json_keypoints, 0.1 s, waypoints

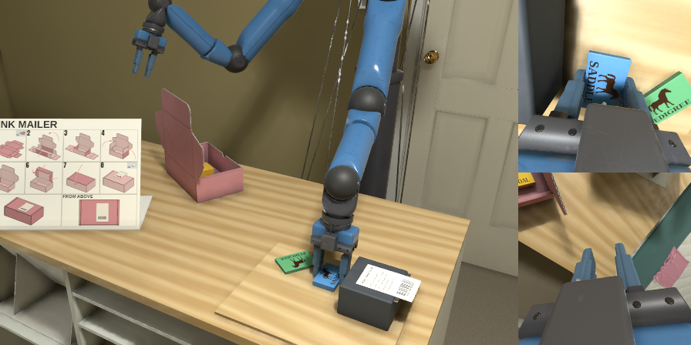R 667 -251 318, 41 15 -90, 91 -8 40, 30. L 533 597 24, 12 7 -99, 52 -86 0, 52. Base. Camera 1146 1326 737, -45 -78 -44, -87 50 0
{"right": {"points": [617.4, -268.6, 425.5, 644.0, -248.9, 307.5, 689.7, -252.8, 327.8]}, "left": {"points": [518.5, 588.6, 142.6, 551.3, 566.7, 23.7, 514.2, 628.0, 23.8]}, "base": [0.0, 0.0, 0.000]}

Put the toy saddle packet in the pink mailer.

{"right": {"points": [617.1, -269.2, 425.9, 643.7, -249.2, 307.9, 689.3, -253.3, 328.1]}, "left": {"points": [518.8, 588.5, 143.0, 548.8, 571.2, 24.1, 517.3, 623.2, 24.1]}, "base": [-0.1, 0.5, 0.000]}
